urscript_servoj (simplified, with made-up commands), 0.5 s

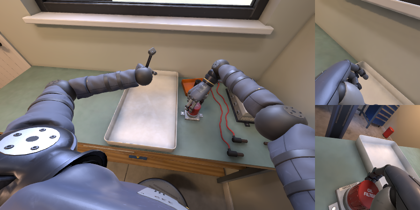R joints 79 -5 -87 30 115 -98 -114, 558 23 76, 0 1 -100, -86 50 0, 66, tips 15 6 125, 23 88 126, 6 87 126, -10 40 66, -22 39 60. L joints 55 56 -64 114 11 -88 150, 620 327 170, 77 -14 -62, -18 -98 0, 40, tips 15 -9 125, 15 -84 125, 6 -44 74, -10 -40 66, -21 -40 59. Torso joints 711. Base. Head 26 51. Camera 119 33 577, 56 28 -78, 44 -90 0
right: servoj([1.3859, -0.0832, -1.5116, 0.5253, 2.0018, -1.7179, -1.9982])
right: rq_move(79)
right: set_thumb([0.015, 0.006, 0.125])
right: set_index([0.023, 0.088, 0.126])
right: set_middle([0.006, 0.087, 0.126])
right: set_ring([-0.010, 0.040, 0.066])
right: set_little([-0.022, 0.039, 0.060])
left: servoj([0.9662, 0.9794, -1.1219, 1.9844, 0.1963, -1.5421, 2.6112])
left: rq_move(150)
left: set_thumb([0.015, -0.009, 0.125])
left: set_index([0.015, -0.084, 0.125])
left: set_middle([0.006, -0.044, 0.074])
left: set_ring([-0.010, -0.040, 0.066])
left: set_little([-0.021, -0.040, 0.059])
set_torso([0.711])
set_base([0.000, 0.000, 0.0000])
set_head([0.4562, 0.8928])

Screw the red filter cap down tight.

right: servoj([1.3815, -0.0557, -1.5050, 0.5723, 2.0039, -1.6899, -1.9469])
right: rq_move(118)
right: set_thumb([0.015, 0.014, 0.125])
right: set_index([0.023, 0.081, 0.126])
right: set_middle([0.006, 0.077, 0.126])
right: set_little([-0.021, 0.039, 0.060])
left: rq_move(151)
left: set_index([0.015, -0.085, 0.125])
set_base([0.000, 0.000, -0.0002])
